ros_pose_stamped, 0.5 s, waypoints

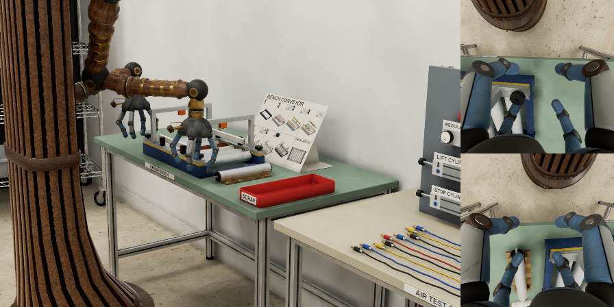R 393 -247 891, 0 12 -99, 71 70 9, 97, tips 0 -60 179, 59 0 179, 4 57 178, -59 0 179. L 435 309 892, 0 -12 -99, -71 70 -9, 109, tips 0 59 179, 60 0 179, -1 -69 180, -60 0 179. Base. Camera -932 -2467 1568, 54 80 -24, 83 -56 0
right_pose: {position: {x: 0.3934, y: -0.2474, z: 0.8907}, orientation: {x: -0.381, y: -0.923, z: -0.057, w: 0.022}}
right_gripper: {position: 0.0974}
right_thumb: {thumb_x: 0.0000, thumb_y: -0.0596, thumb_z: 0.1788}
right_index: {index_x: 0.0593, index_y: 0.0000, index_z: 0.1788}
right_middle: {middle_x: 0.0042, middle_y: 0.0573, middle_z: 0.1783}
right_ring: {ring_x: -0.0593, ring_y: 0.0000, ring_z: 0.1788}
left_pose: {position: {x: 0.4348, y: 0.3087, z: 0.8922}, orientation: {x: 0.380, y: -0.923, z: 0.056, w: 0.025}}
left_gripper: {position: 0.1091}
left_thumb: {thumb_x: 0.0000, thumb_y: 0.0595, thumb_z: 0.1787}
left_index: {index_x: 0.0596, index_y: 0.0001, index_z: 0.1788}
left_middle: {middle_x: -0.0013, middle_y: -0.0693, middle_z: 0.1800}
left_ring: {ring_x: -0.0596, ring_y: 0.0001, ring_z: 0.1786}
base: {forward: 0.0000, left: 0.0000, turn_left: 0.000}

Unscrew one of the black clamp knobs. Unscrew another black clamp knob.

right_pose: {position: {x: 0.4263, y: -0.2550, z: 0.8903}, orientation: {x: -0.381, y: -0.922, z: -0.056, w: 0.024}}
right_gripper: {position: 0.1001}
right_thumb: {thumb_x: 0.0000, thumb_y: -0.0595, thumb_z: 0.1783}
right_index: {index_x: 0.0596, index_y: 0.0000, index_z: 0.1789}
right_middle: {middle_x: -0.0005, middle_y: 0.0606, middle_z: 0.1789}
right_ring: {ring_x: -0.0596, ring_y: 0.0000, ring_z: 0.1789}
left_pose: {position: {x: 0.4260, y: 0.3340, z: 0.8917}, orientation: {x: 0.382, y: -0.922, z: 0.055, w: 0.025}}
left_gripper: {position: 0.0969}
left_thumb: {thumb_x: 0.0000, thumb_y: 0.0593, thumb_z: 0.1782}
left_index: {index_x: 0.0594, index_y: 0.0000, index_z: 0.1787}
left_middle: {middle_x: -0.0004, middle_y: -0.0583, middle_z: 0.1783}
left_ring: {ring_x: -0.0594, ring_y: 0.0000, ring_z: 0.1787}
base: {forward: -0.0001, left: 0.0001, turn_left: 0.000}
